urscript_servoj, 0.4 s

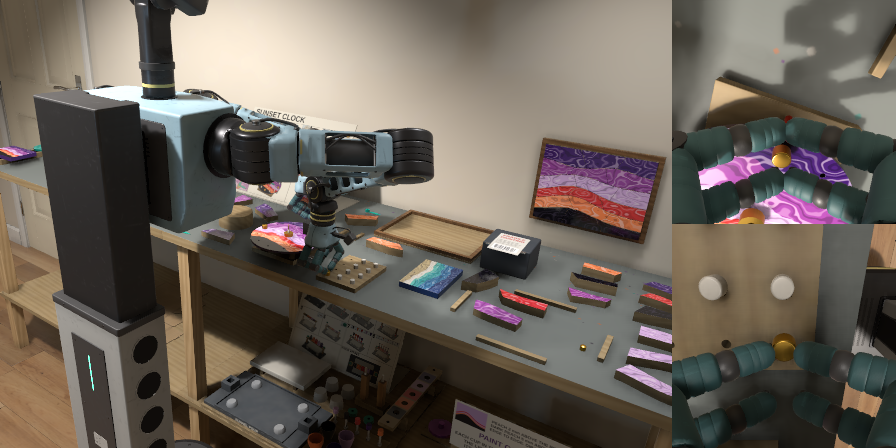R joints 94 55 -124 127 -108 65 75, 343 -192 11, 0 0 -100, -100 -1 0, 10, tips 19 -13 109, 19 13 109, -19 13 109, -19 -13 109. L joints 86 2 -104 62 -86 76 -9, 517 -24 53, 0 0 -100, 35 -94 0, 0, tips 19 7 109, 19 -6 109, -19 -7 108, -19 7 109. Torso joints 725. Base. Camera -676 -919 649, 77 52 -38, 57 -82 4
servoj([1.6463, 0.9571, -2.1653, 2.2249, -1.8823, 1.1290, 1.3114]) # right
rq_move(233) # right
set_thumb([0.019, -0.013, 0.109]) # right
set_index([0.019, 0.013, 0.109]) # right
set_middle([-0.019, 0.013, 0.109]) # right
set_ring([-0.019, -0.013, 0.109]) # right
servoj([1.5089, 0.0371, -1.8197, 1.0877, -1.5094, 1.3198, -0.1598]) # left
rq_move(255) # left
set_thumb([0.019, 0.007, 0.109]) # left
set_index([0.019, -0.006, 0.109]) # left
set_middle([-0.019, -0.007, 0.108]) # left
set_ring([-0.019, 0.007, 0.109]) # left
set_torso([0.725])
set_base([0.000, 0.000, 0.0000])

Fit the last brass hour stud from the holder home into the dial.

servoj([1.6445, 0.9516, -2.1636, 2.2223, -1.8815, 1.1288, 1.3145]) # right
rq_move(236) # right
set_thumb([0.019, -0.012, 0.108]) # right
set_middle([-0.019, 0.005, 0.109]) # right
set_ring([-0.019, -0.005, 0.109]) # right
servoj([1.5085, 0.0367, -1.8197, 1.0867, -1.5094, 1.3199, -0.1603]) # left
set_thumb([0.019, 0.007, 0.108]) # left
set_index([0.019, -0.004, 0.108]) # left
set_middle([-0.019, -0.005, 0.107]) # left
set_ring([-0.019, 0.005, 0.108]) # left
